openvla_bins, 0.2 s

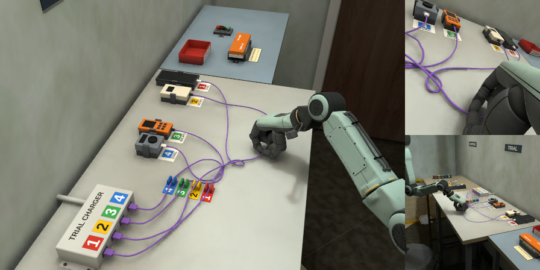R 177 54 1168, -14 79 59, -64 -53 56, 0, tips 22 47 129, 25 63 131, 8 54 77, -13 51 69. Base. Camera 1620, 1 -78 -62

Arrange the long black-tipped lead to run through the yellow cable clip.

128 127 130 128 128 128 0 128 128 128 128 128 128 128 128 128 128 128 128 128 128 128
